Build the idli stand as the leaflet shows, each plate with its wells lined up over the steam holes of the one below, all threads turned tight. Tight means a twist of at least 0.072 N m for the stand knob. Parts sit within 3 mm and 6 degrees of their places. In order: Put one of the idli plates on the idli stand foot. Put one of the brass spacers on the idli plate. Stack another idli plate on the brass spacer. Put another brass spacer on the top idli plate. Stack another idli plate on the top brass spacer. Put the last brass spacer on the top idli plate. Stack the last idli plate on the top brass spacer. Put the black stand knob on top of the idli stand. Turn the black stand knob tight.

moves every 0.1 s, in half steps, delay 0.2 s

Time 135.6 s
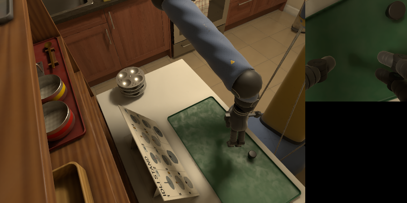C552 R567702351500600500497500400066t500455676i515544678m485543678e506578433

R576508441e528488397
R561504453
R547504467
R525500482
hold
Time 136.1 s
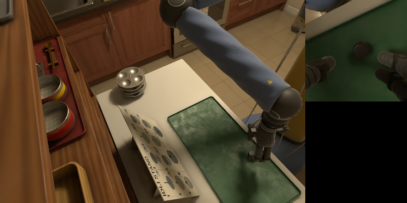C552 R586705336500600500497500400066t500455676i515544678m485543678e513579406

hold
R503498501
hold
hold
R502498499
R502500499
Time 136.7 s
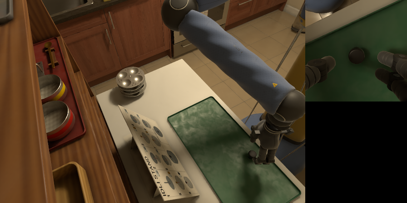C552 R588705334500600500497500400066t500455676i515544678m485543678e515581403

hold
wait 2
R500510500t500505500i500496501m500495500
R500522500
R500528500t500505500i500495500m500495500
R500528500t500505500i500495500m500495500
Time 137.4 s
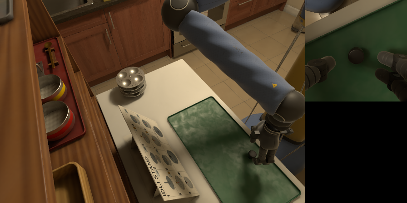C552 R588706334500600500497500400065t500456677i515543678m485543678e515581403

R501528502t500505500i500495500m500495500
R501526502t500505500i500495500m500495500
R500520500t500505500i500495500m500495500e503508501
R502518499t500505500i500495500m500495500
R504514499t500505500i500495500m500495500
